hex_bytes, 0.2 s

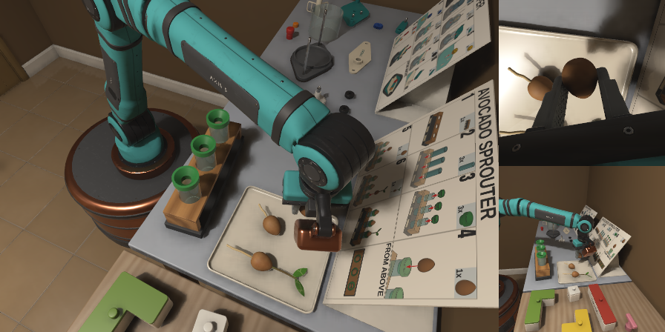R 118 540 295, 1 99 15, 100 0 -7, 34. Camera 1474, 1 80 60, 100 -1 0

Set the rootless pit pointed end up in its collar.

9356B56F580350C7DEFFB
